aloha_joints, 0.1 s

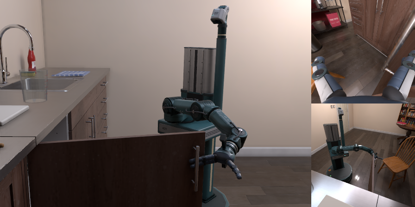R joints -20 -52 74 40 -85 60 -161, 546 519 760, 95 14 -28, 15 -99 1, 106, tips 0 -86 106, 10 92 103, -10 86 108. Torso joints 439. Camera 1403 1039 1206, -72 -66 -21, -68 73 1
[-0.357, -0.907, 1.299, 0.695, -1.478, 1.047, -2.814, 1.00, 0.000, -0.086, 0.106, 0.010, 0.092, 0.103, -0.010, 0.086, 0.108, 0.439]

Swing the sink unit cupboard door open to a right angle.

[-0.405, -0.820, 1.317, 0.687, -1.569, 0.915, -2.791, 1.00, 0.000, -0.093, 0.099, 0.010, 0.094, 0.100, -0.010, 0.094, 0.101, 0.440]
